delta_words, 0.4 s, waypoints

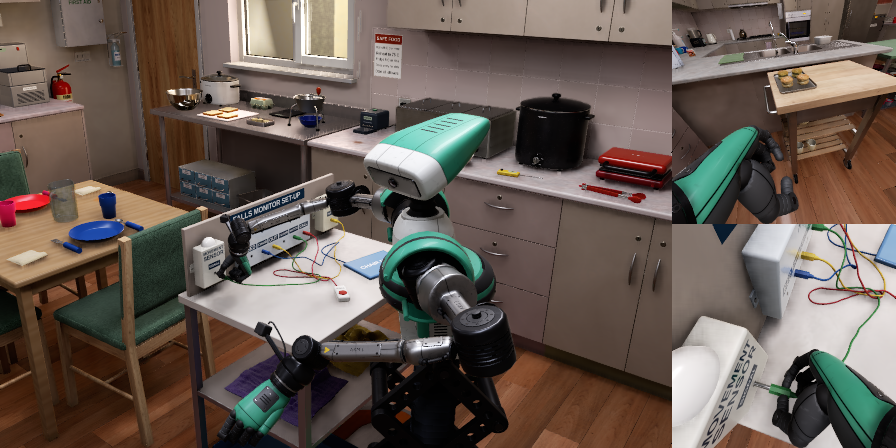R -358 936 1870, -63 77 -9, 55 53 65, 2, tips 18 34 106, 20 58 107, 7 45 63, -10 43 56, -22 42 51. L -192 833 1014, -43 86 27, 53 0 85, 13, tips 17 -27 107, 17 -67 108, 7 -44 74, -10 -41 66, -21 -39 60. Base. Camera 998, 0 37 93, 100 -1 0

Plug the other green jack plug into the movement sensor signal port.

R left 3 up 2 tipaway 0 close 2t501507497i501492496m500500500r500500500l500500501 L right 0 close 1t500500500i501500500m500500500r500500500l500500500 B500500500
